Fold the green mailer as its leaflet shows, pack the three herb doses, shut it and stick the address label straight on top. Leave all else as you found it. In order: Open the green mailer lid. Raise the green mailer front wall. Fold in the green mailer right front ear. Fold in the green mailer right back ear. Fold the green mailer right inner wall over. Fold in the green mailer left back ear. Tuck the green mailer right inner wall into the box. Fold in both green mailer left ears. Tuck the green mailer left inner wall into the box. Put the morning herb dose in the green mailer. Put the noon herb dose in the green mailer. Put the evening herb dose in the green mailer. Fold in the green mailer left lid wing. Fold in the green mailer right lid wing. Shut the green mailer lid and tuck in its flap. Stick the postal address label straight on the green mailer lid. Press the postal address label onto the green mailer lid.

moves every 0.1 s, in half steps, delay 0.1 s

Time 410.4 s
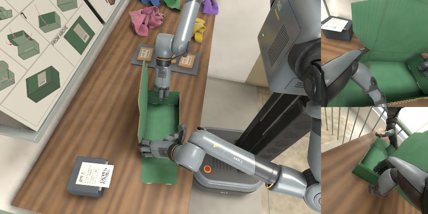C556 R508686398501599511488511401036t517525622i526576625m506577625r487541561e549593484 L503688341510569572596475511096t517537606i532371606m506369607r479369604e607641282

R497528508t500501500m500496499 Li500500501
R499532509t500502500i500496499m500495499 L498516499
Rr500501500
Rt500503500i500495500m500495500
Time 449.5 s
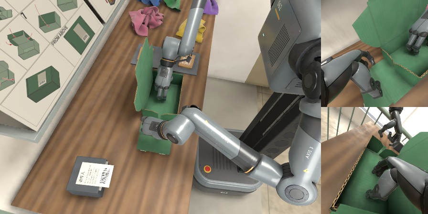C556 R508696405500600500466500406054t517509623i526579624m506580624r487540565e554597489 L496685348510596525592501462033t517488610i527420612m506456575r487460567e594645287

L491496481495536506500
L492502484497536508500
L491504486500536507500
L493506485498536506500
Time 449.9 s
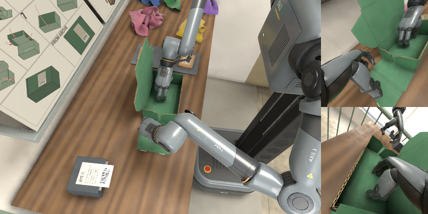C556 R508696405500600500466500406054t517509623i526579624m506580624r487540565e554597489 L495683343510598519576505435033t517488610i527420612m506456575r487460567e586637277

L493508485497536508500
L491510486497538508500
L491510486498536506500
L492508484498536506500
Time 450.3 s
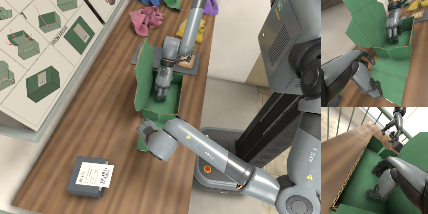C556 R508696405500600500466500406054t517509623i526579624m506580624r487540565e554597489 L494685340508599514554508416033t517488610i527420612m506456575r487460567e581632275

L492508484499536509500
L492510487499536509500
L494512488497536508500
L494512488497538508500
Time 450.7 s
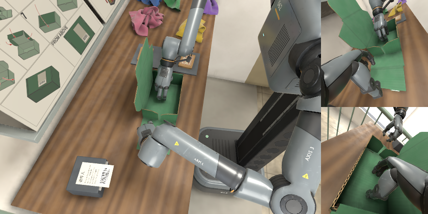C556 R508696405500600500466500406054t517509623i526579624m506580624r487540565e554597489 L493686337505599511528509405033t517488610i527420612m506456575r487460567e575630275

L494518488498536506500
L495530489501534506500
L499544494501532506500
L501556498501530506500
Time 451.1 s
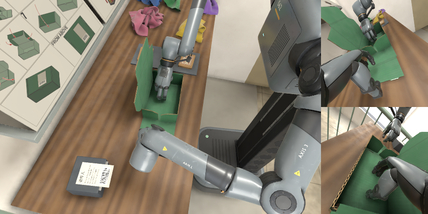C556 R508696405500600500466500406054t517509623i526579624m506580624r487540565e554597489 L493692334502599510501510401033t517488610i527420612m506456575r487460567e570631278

L502544501500520503500
L499518502
L499506502500502500500
hold
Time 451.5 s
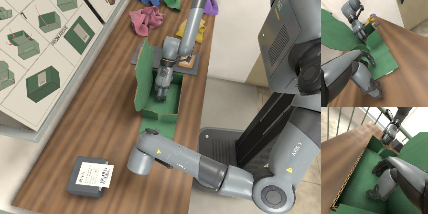C556 R508696405500600500466500406054t517509623i526579624m506580624r487540565e554596489 L494698335501599510492510401033t517488610i527420612m506456575r487460567e568632280

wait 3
L496504499
L496506499
hold
L496504502
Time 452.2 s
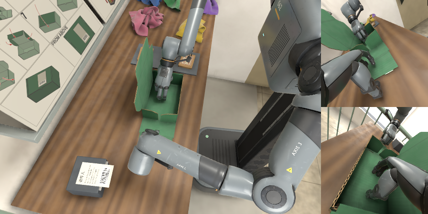C556 R508696405500600500466500406054t517509623i526579624m506580624r487540565e554597489 L494698334501599511492511401033t517488610i527420612m506456575r487460567e568633280

L496506502
L498506503
L500504507
L502506511
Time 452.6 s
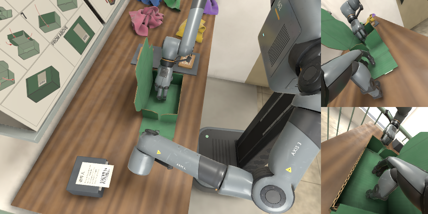C556 R508696405500600500466500406054t517509623i526579624m506580624r487540565e554596489 L494699335501599510492511401033t517488610i527420612m506456575r487460567e569633280

L502506511
L502506511
L502506511
L501506508
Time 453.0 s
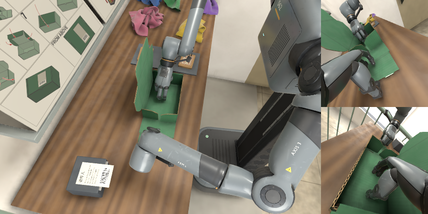C556 R508696405500600500466500406054t517509623i526579624m506580624r487540565e554597489 L495699337501599510492510401033t517488610i527420612m506456575r487460567e569633280

hold
L498506503
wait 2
L498506506
L499504509501502498500t501499501
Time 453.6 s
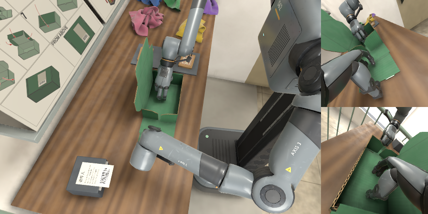C556 R508696405500600500466500406054t517509623i526579624m506580624r487540565e554597489 L495699338501599510492510401034t517488610i527420612m506456575r487460567e569633281

L499494512
L501480513t501498500
L501468516
L502466521t501496498
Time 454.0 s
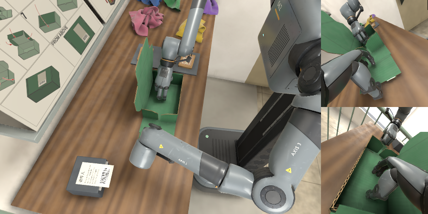C556 R508696405500600500466500406054t517509623i526578624m506580624r487540565e554596489 L495695339501599510491510401036t517490612i527420612m506456575r487460567e569632280

Rr500500499 L503468530t501495498
Rt500505500 L504470535t501494498
Rt500506500m500500501 L507472545t501493497
L508476553
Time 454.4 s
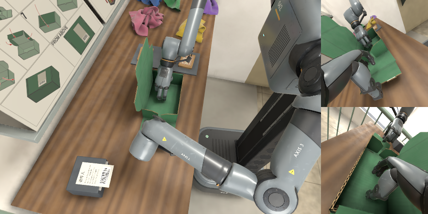C556 R508696404500600500466500406054t517508623i526578624m506580624r487540564e554596489 L496687343500600509492509401036t517491611i527420612m506456575r487460567e569631278

R503528510r500500499 L511486563t501492497
L510496564
Rt500505501 L504500525504500498500
L492496470
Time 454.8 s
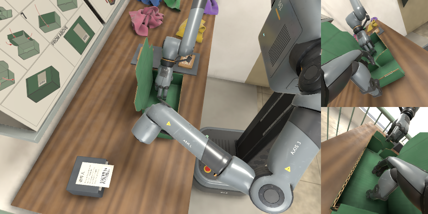C556 R509696405500600500466500406054t517510623i527580625m506581625r487540563e555597489 L498682353501600509491509401029t517483607i527420612m506456575r487460567e567632280

Rt500503501i500501500m500499500r500500501 L485504432t500500502
R501528506 L483524421t499503502
Rt500505500i500499500m500498500 L485546435t499504502
Rt501507500m500498500r500501499 L487560456t500502499i500501499
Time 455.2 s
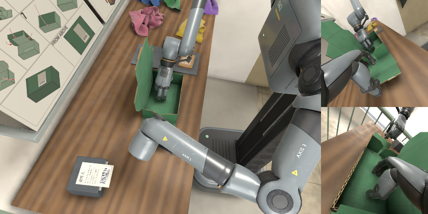C556 R508696405500600501466501406054t516509623i526579624m506581624r487540564e555597489 L496685339501599511491511401030t517485610i527420612m506456575r487460567e569630277

Rr500501498 L490562483t500501500i500501500
L497556508t500497499i500504499m500500499r500500499
Rt500507500r500500498 L500538527t500497498i500503497m500500501r500501500
Rt500506500m500499500r500500499 L504514542t500492498i499507497m500500501r500501500
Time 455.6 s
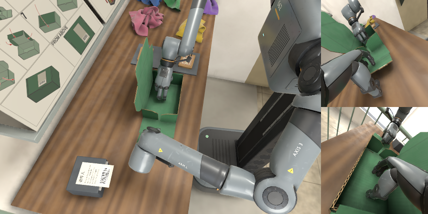C556 R508696405500600500466500406054t517509623i526579624m506580624r487541562e554597489 L495697336501599511491511401029t517485609i527423611m506456574r487460566e569633280

R503528510i500501500 L503492540492500501500t500490499i500497501r500500501
L502476528484500501500t500495500i500501500m500500499r500499500
Rr500500501 L501470518484500501500t500499499i499505498m500500498r500499498
Rt500505500 L503472517490500500500t500497498i499511496m500500497r500500497
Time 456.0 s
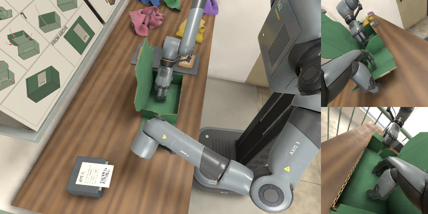C556 R508696405500600500466500406054t517509623i527579624m506580624r487541562e554597489 L496693344500600502491502400019t517477608i526426609m506456574r487459566e568633280

L503478517496500499500t501494498i499510497m500500497r500500497
L501480516m500500497r500500497
Rr500499501 L499486512t501492499i500506499m500500497r500500497
Lt501493498i500506499m500500497r500500497
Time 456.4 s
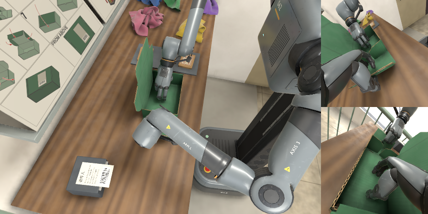C556 R508696405500600500467500406054t517509623i526579624m506580624r487541563e555597489 L497689347500600500491500400008t518471606i525437606m506456571r487459562e567632280

Lt501493498i500506499m500500497r500500497
Li500503500m500500497r500500497
Lt501493498i500503500m500500497r500499497
Lm500500497
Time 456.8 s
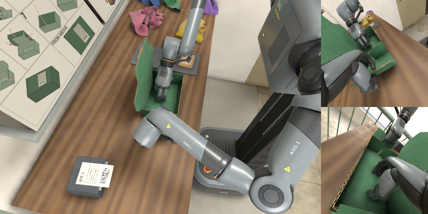C556 R508696405500600500466500406054t517509623i526579624m506580624r487540563e555597489 L497689346500600500491500400003t518469606i525443605m506456567r487458559e567632280

Lt501490497i500505499m500500497r500499497
Lt501489497i500505499m500499498
Rr500500501 Lr500500498
Lt501489497i500503500
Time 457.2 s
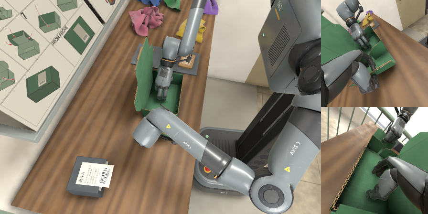C556 R508696405500600500466500406054t517509623i526579624m506580624r487540563e555597489 L497689346500600500491500400000t518467607i524448604m506455564r486456558e567632280

Lt501489496
Li500501500
hold
hold
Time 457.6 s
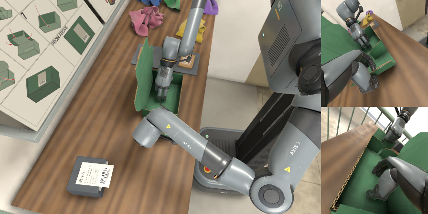C556 R508696405500600500466500406054t517509623i526579624m506580624r487540564e555597489 L497688346500600500490500400000t518467607i524450605m506455564r486456557e567632280

hold
hold
hold
hold
hold
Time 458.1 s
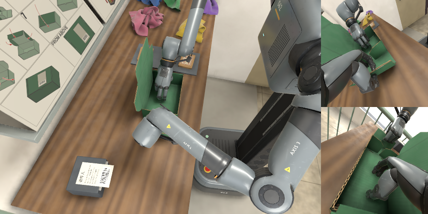C556 R508696405500600500466500406054t517509623i526579624m506580624r487540564e555597489 L497688346500600500490500400000t518467607i524450604m506455564r486456556e567632280

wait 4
L495490506
L492476507
L492472507
L495472511
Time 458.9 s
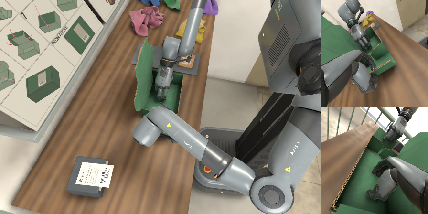C556 R508696405500600500466500406054t517509623i527579624m506580624r487540564e555597489 L497685347500600500490500400000t518466608i524449605m506455564r486456556e567631279

L495468514t501487495i499504499
L497464518t501488495
L496464522
L497464528
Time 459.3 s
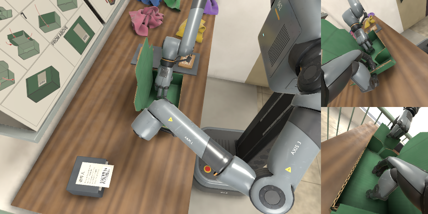C556 R508696405500600500466500406054t517509623i527579624m506580624r487540564e555597489 L498678350500600500491501400000t518465609i524448606m506455564r486457557e565629279

L499466532i499506497
L500470534
L500474537
R502528507 L502474538
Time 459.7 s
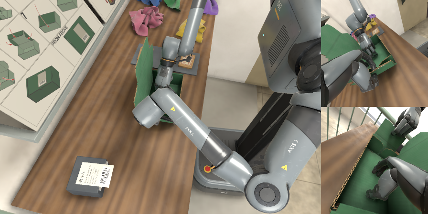C556 R508696405500600500466500406054t517509623i527579624m506580624r487540564e555597489 L498673356501600500491500400000t518465609i524449607m506454564r486457557e563629280

L502478541
R504530508 L503482544t502488492
Rt500504501 L504492545500500500500t502488494i499509495
L503498544i499510494
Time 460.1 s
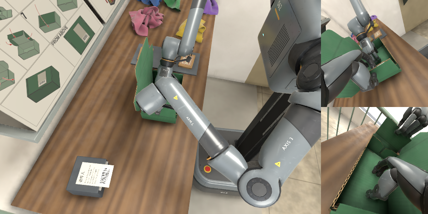C556 R508696405500600500466500406054t517509623i527579624m506580624r487540564e555597489 L500669366500600500491500400000t517462608i524448608m506455564r486457557e559631285

L505504544
Rt500505500 L505508544i499510493
Rt500506500r500500499 L504514545
L504520542t501491496i499508494
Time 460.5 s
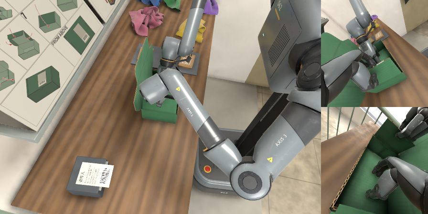C556 R508696405500600501466501406054t517509623i526579624m506579624r487540564e554597489 L502670375500600500491500400000t517464608i524447610m506455564r486457557e557633289

L502514528t501496499i500504497
Rt500506500 L500504517t500499500i500502498
R504528508t500505500 Lt500499500i500501497
Rm500501500 Lt500499500i500500497
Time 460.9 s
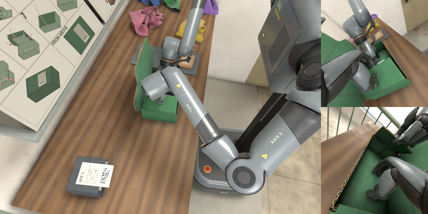C556 R508696405500600501466501406054t517509623i526579624m506579624r487540563e554597489 L502672379500600499491499400001t517467609i525444612m506455564r486457557e556634291

Lt500499499i500500497
Rr500500501 Lt501502499i501495498m500500502r500501502
Lt501506498i501491498m500501505r500501505
Li501491498m500502507r500502506
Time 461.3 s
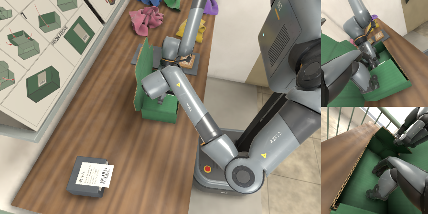C556 R508696405500600500466500406054t517510623i527580624m506580624r487540564e555597489 L502672380500600500491500400006t517471609i525440609m506455565r487458558e556634291

Lt500504499i500496500m500501507r500502506
L496502495t500505499i500497500m500500505r500501505
L491492479t501511499i501493501m500499504
R502528507 L487480461t501508499i500496500r500500502
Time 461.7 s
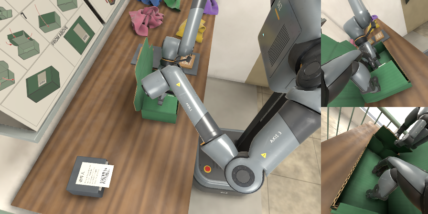C556 R508696405500600500466500406054t517510623i527580624m506580624r487540564e555597489 L502671379500600500491500400017t517478607i526433609m506456573r487460565e556633290

L489470450t501511499i501493500m500500501
L490462449t500515506i501490505
L493454448t499511511i501488510
L498454452t499505509
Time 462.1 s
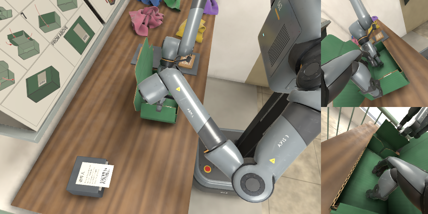C556 R508696405500600500466500406054t517510623i527580624m506580624r487540564e554596489 L501663368500600501491501400037t518492611i527421613m506456575r487460567e558629283

L497472470t499498504i500496504
hold
L494502501
hold
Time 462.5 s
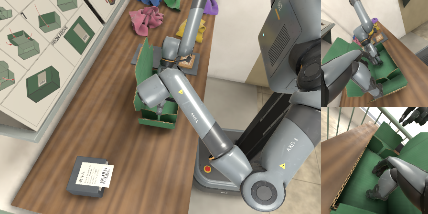C556 R508696405500600500466500406054t517509623i527579624m506580624r487540564e554597489 L501658362500600501491501400041t517493618i527415619m506456575r487460567e559627280

hold
Lt500502501i500497502m500500504
Lt500508504i501490505m500498520
Lt500515505i501484505m500477541
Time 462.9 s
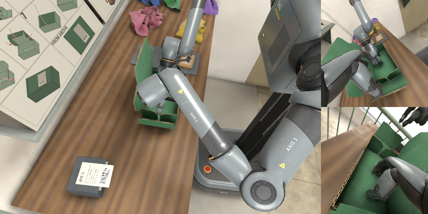C556 R508696405500600500466500406054t517509623i527579624m506580624r487540564e554597489 L501658362500600500491500400043t517494618i527412621m506457578r487460567e559627280

Lt500516503m500445543
Li501491499m500447526
Lm500462506
Lt500502499m500483499
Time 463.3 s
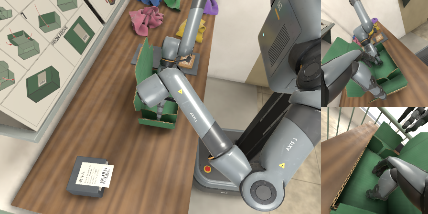C556 R508696405500600500466500406054t517509623i527579624m506580624r487540564e554596489 L501658362500600500491500400095t517511622i529396624m506404625r487460567e559627281

hold
hold
hold
hold
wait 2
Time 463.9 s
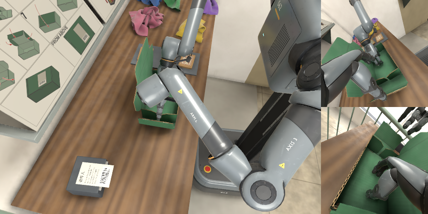C556 R508696405500600500466500406054t517509623i527579624m506580624r487540564e554596489 L501658363500600500491500400096t516512622i529394623m506393624r487460567e559627281

hold
L488514459514500498500t500493502i500505501m500502500
L481526417531500495500t500486502i499512501m500508500
L479532400536500494500t500483501i498516501m500513500
L477534402535500496500t500487500i499513500m500513500
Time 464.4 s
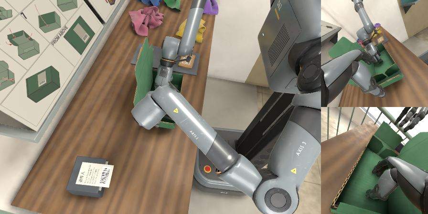C556 R508696405500600500466500406054t517510623i527580624m506580624r487540564e554597489 L499662348502598519491519402079t517499624i528406625m506401624r487460567e569628275

L478538415532500496500t500489500i499513500m500512500
L482546433530502497500t500492500i499506500m500512500
L488558466520502497500i500501500m500502500
L496562499510500497500t501490500i500503500m500501500r500500499
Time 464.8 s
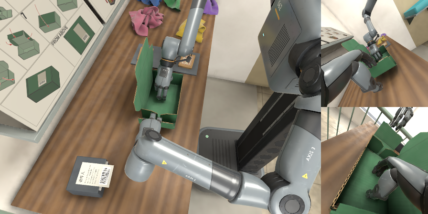C556 R508696405500600500466500406054t517509623i527579624m506580624r487540564e554597489 L496671335504592540491540409056t517488623i527417625m506415624r487460567e573632277

Rr500500499 L502540531t500499500i500502500m500502500r500500501
R504528508 L507514555500500500500t500502500m500505500r500500501
L509496566t500502500i500501500m500501500
L509494566t500502500i500499500m500502500
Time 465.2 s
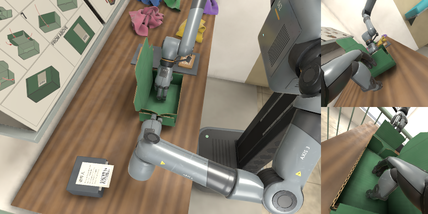C556 R508696405500600500466500406054t517509623i527579624m506580624r487540563e554597489 L497676343504591542491542410052t517486623i527419625m506417624r487460567e574635280

L508498560504500498500i500499500m500502500r500500499
L507504555510500497500i500500501m500503500
L505510551513500499500i500501500
L506514549516500499500
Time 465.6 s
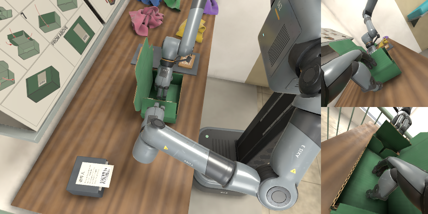C556 R508696405500600500466500406054t517509623i527579624m506580624r487540563e554597489 L500676357505588547491547412052t517487623i527419625m506419624r487460566e574639284

L506516546516500499500m500499500
L506518546513500499500
L505520544501500498500
L505520538487500501500t500499500i500500501
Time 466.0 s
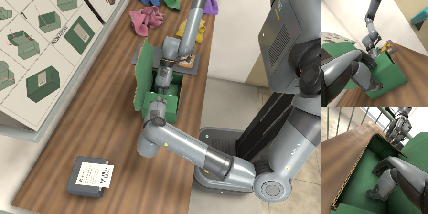C556 R508696405500600500466500406054t517509623i527579624m506580624r487540563e554597489 L502678366505584554492554417051t517487623i527420624m506419624r487460566e574642288

L500518527475500504500m500501500
L497516518468500504500t500497500i500503500m500503500
L497516510463498503500t500497500i500502499m500501500
L498518506463498503500t500494499i500503499m500502500r500500499
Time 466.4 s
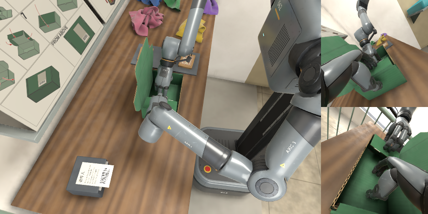C556 R508696405500600500466500406054t517509623i527579624m506580624r487540563e554597489 L503682371504593537491537407048t517486624i526421625m506420624r487460566e572642289

L496518502465500504500t500495500r500500498
L496516499465500504500i500501500r500500498
L495512496468500504500r500499498
L493512492476500502500t500499500
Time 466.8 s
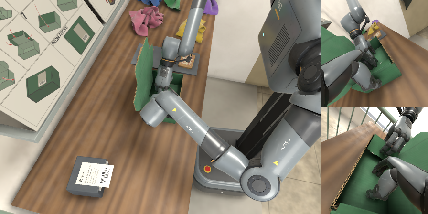C556 R508696405500600500466500406054t517510623i527580624m506580624r487540563e554597489 L503685370501600508490508401042t517480623i526423624m506421624r487460564e565638288

L491512486492500501500
L489514477506500499500
L489520477
L492522487
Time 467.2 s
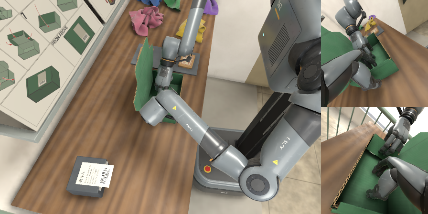C556 R508696405500600500466500406054t517510623i527580624m506580624r487540563e555597489 L502687368500600507489507401044t517480623i527420625m506419624r487458563e566637287

L494522488500498497500
Rr500500501
Rt501502501
hold
Rt501501501i500500501r500500501
